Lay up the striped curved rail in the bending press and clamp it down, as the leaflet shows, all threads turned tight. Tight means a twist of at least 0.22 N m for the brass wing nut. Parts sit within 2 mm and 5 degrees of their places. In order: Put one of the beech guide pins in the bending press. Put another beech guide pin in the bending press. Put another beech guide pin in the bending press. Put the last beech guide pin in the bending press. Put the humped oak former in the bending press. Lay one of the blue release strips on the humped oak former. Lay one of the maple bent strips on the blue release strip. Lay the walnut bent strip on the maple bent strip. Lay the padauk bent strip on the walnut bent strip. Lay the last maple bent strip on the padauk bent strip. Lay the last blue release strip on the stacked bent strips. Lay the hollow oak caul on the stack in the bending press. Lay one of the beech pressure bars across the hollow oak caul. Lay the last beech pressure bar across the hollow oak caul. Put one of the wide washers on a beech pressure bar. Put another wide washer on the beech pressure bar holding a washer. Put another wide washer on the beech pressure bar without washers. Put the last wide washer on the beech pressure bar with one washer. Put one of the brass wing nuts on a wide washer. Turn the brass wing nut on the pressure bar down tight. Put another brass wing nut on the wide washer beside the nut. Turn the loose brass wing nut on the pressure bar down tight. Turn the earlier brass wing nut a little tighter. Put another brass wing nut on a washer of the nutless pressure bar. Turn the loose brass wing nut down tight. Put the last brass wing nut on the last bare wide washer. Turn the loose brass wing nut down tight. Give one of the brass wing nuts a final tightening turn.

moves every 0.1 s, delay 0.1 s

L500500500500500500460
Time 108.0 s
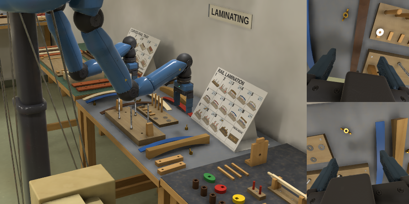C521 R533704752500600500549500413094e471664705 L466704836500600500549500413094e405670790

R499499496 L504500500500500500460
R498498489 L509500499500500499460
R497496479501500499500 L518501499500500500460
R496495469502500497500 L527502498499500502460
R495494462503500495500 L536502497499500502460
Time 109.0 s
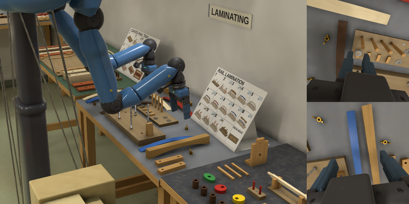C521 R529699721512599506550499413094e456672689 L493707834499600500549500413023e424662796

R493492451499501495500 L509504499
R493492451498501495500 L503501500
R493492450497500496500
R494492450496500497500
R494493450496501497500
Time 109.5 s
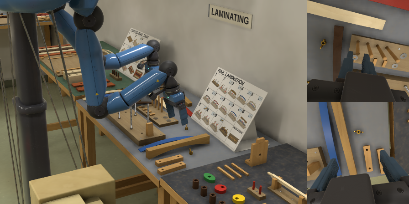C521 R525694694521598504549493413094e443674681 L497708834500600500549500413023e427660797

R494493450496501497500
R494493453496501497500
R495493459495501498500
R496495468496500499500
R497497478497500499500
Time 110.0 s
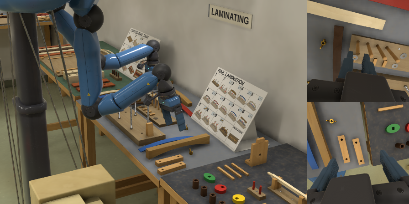C521 R521690669526597497547485413094e438674680 L497708834500600500549500413023e427660797

R499499488
hold
hold
L500501500
L500505500
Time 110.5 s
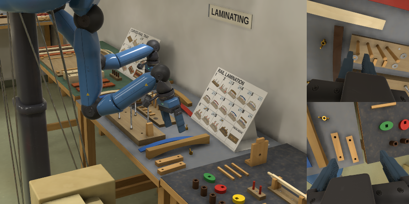C521 R521690664527596495547483414094e438674680 L497708834500600500549500413023e427660797

L500511500
L499517500
L500520500
L500517500
L500511500
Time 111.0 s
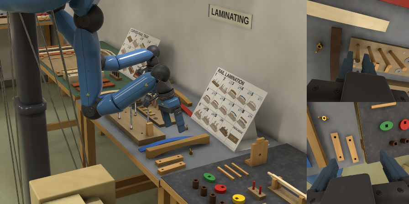C521 R521690664527596495547483414094e438674680 L497716834500600500549500413023e427660797

L500505500
hold
hold
L500499500500500500478
hold
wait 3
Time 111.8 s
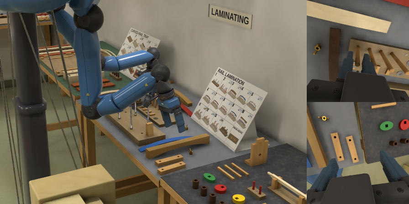C521 R521690664527596495547483414094e438674680 L497718834500600500549500413023e427660797

hold
hold
hold
L499492499
L498483498
L494479495
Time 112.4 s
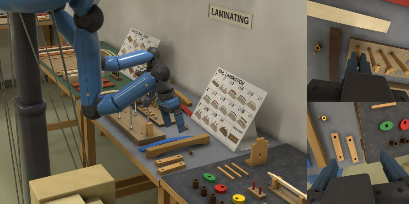C521 R521690664527596495547483414094e438674680 L497717834500600500549500413008e426660796

L488479490500500500500
L479483481
L470489473
R499499499 L463494468
L461497466500500500500
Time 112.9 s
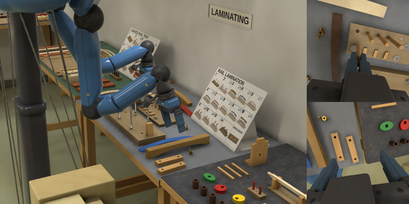C521 R521690664526596495547483414094e438674680 L486707824501600500549500413008e414668788

L465499469501500497500
L469500473502500495500
L469500473501500497500
L468500471500500499500
L468501472500500499500
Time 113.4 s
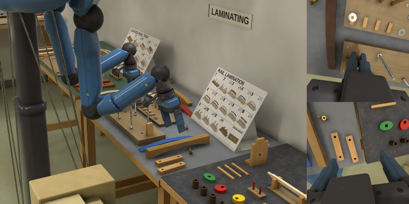C521 R521690664527596495547483414094e438674680 L467706808506600503549499413008e391674777

L470502475
L478504481499500502500
L486506487498500504500
L492507493498500505500
L495507496498500505500
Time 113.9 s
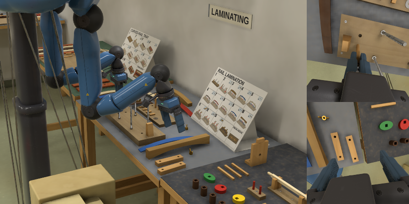C521 R521690664527596495547483414094e438674680 L455707797505600502550500413008e380674772

hold
hold
hold
L499504500
L498509499
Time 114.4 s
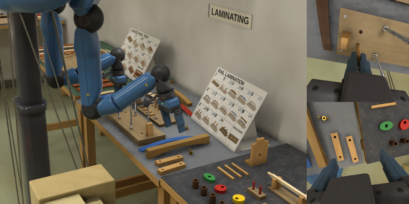C521 R521690664527596495547483414094e438674680 L453709796500600500550500413008e381674773

L499511499
L500511500
L499513500
L499511500
L499507500
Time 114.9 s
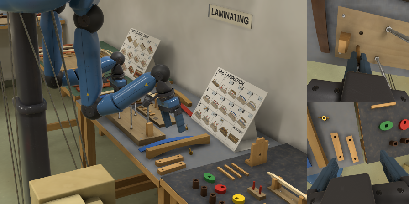C521 R521690664527596495547483414094e438674680 L453715796500600500550500413008e379674772

hold
hold
L500500500499500501514
hold
hold
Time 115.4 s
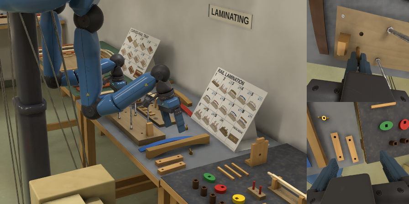C521 R521690664527596495547483414094e438674680 L453717796500600500550500413008e378674772

hold
hold
hold
hold
hold
L500492500
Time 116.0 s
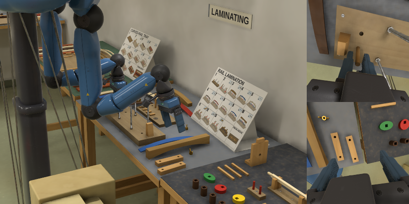C521 R521690664527596495547483414094e438674680 L453717796500600500550500413022e379674772

L500484500500500499500
L501480500501500497500
L502480501502500496500
L504484502502500496500
L506489504501500496500
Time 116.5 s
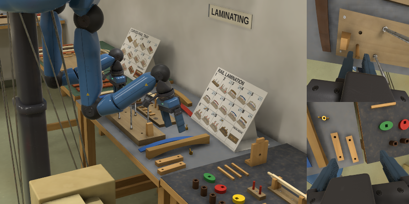C521 R521690664527596495547483414094e438674680 L454708797505600502550499413022e379674772

L512492508501500497500
L519495512
L528498517
L534500522500500501500
L534501523500500502500
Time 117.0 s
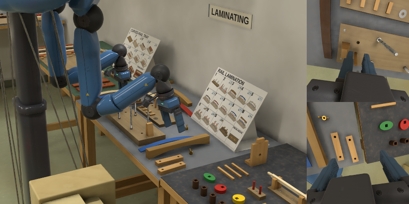C521 R521690664527596495547483414094e438674680 L462705802508600503549498413022e387674775

L531501520499500502500
L529500518499500503500
L528500519498500505500
L533500522
L539501525500500501500
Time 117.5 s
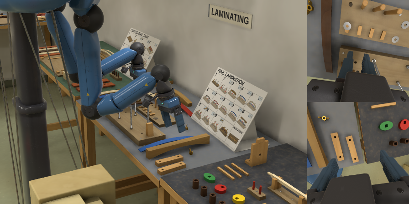C521 R521690664527596495547483414094e438674680 L480706813501600500549500413022e409670784

L539501525
L534502522500500500500
L524503515
L515504509
L507502504
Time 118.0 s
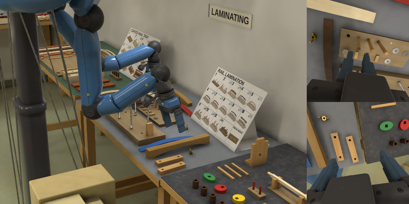C521 R521690664527596495547483414094e438674680 L499707825499600499549500413022e427661793

L501500501
hold
hold
L500505500
L500512500
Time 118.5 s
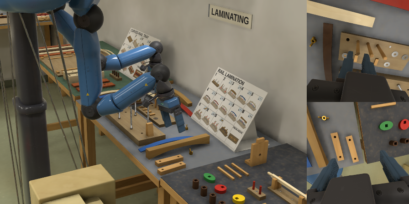C521 R521690664527596495547483414094e438674680 L501708826500600500549500413022e429660794

L500518500
L500520500
L500516500
L500510500
L500505500
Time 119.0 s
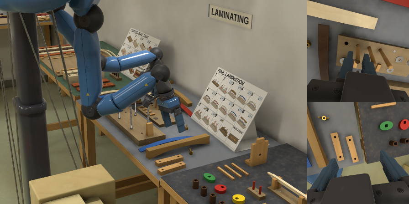C521 R521690664527596495547483414094e438674680 L501717826500600500549500413022e428660794

hold
hold
L500499500500500500478
hold
hold
hold
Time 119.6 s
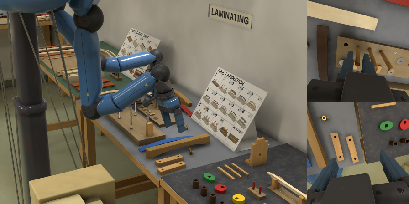C521 R521690664527596495547483414094e438674680 L501718826500600500549500413010e428660794

hold
hold
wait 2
L500492500
L499483499
L493479496
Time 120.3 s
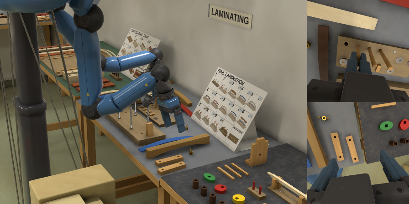C521 R521690664527596495547483414094e438674680 L501716826500600500549500413008e428660794

L487480491
L476484484
L466490477500500500500
L459494473
L456496472500500500500
